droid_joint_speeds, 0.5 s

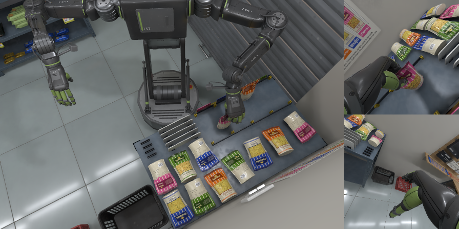R joints 78 93 -63 121 88 -68 19, 401 -379 244, -1 1 -100, 98 19 -1, 96, tips 15 -12 123, 21 106 124, 4 106 125, -13 107 122, -28 104 102. L joints 87 70 -97 115 51 -64 67, 491 323 113, 0 0 -100, -98 -20 0, 5, tips 17 -36 125, 21 -56 126, 4 -56 126, -13 -77 122, -27 -79 110. Torso joints 464. Base. Camera 915 100 1170, -39 -4 -92, 1 100 -4

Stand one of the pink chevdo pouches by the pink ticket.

[0.00, 0.00, 0.00, 0.00, 0.00, 0.00, 0.00, 0.00, 0.000, 0.000, 0.000, 0.000, 0.000, 0.000, 0.000, 0.000, 0.000, 0.000, 0.000, 0.000, 0.000, 0.000, 0.000, 0.12, -0.03, 0.11, 0.14, 0.11, -0.27, 0.07, 1.00, 0.000, 0.000, 0.000, 0.000, 0.000, 0.000, 0.000, 0.000, 0.000, 0.000, 0.000, 0.000, 0.000, 0.000, 0.000, 0.000, 0.000, 0.000, 0.000]
